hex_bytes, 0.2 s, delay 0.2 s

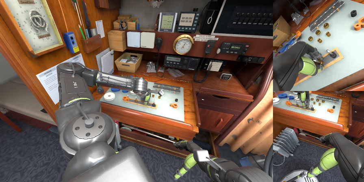R 155 467 165, -51 86 5, 29 12 95, 96, tips 15 -12 123, 21 106 124, 4 106 125, -13 107 122, -28 104 102. L 64 500 508, 0 100 0, -31 0 -95, 8, tips 15 -35 125, 25 -58 126, 6 -58 125, -10 -43 56, -22 -42 51. Base. Head 59 38. Camera 530, 0 62 78, 100 0 0

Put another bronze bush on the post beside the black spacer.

8008008008008008000008008008008008008008008008008008008008008008008008008008008008008B27FD8F08017F37127FE8006EB80080F82182480481D820800800800800800
